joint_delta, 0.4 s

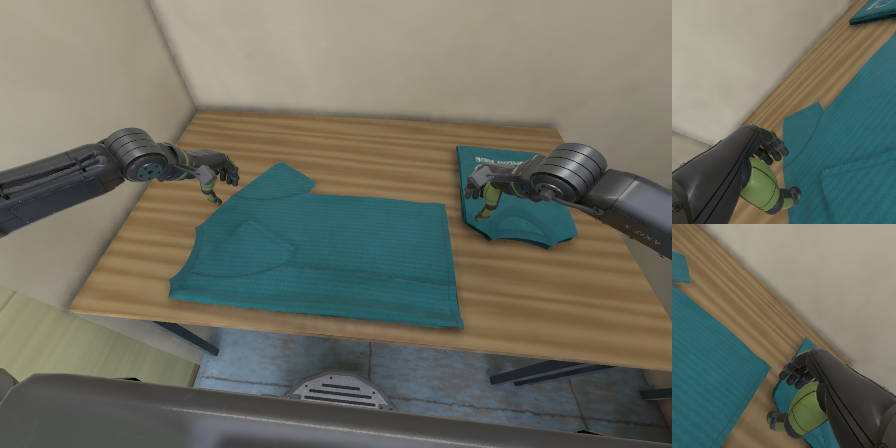R joints 64 62 -71 112 -130 64 -131, 509 -258 161, 0 0 -100, 100 9 0, 46, tips 15 16 124, 21 77 126, 4 77 125, -12 78 122, -28 80 109. L joints 67 70 -78 108 59 -48 32, 507 307 148, 4 0 -100, -97 26 -4, 46, tips 15 -16 125, 21 -77 125, 4 -77 125, -13 -78 122, -27 -80 109. Torso joints 470. Base. Head 6 54. Camera 98 7 628, 58 6 -82, 10 -100 0

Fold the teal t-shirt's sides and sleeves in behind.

R499510502519497503508501t500500500i499501500m500500500r500500500l500500500 L499513501517495500508500t500500500i500499500m500500500r500500500l500500500 B537492500
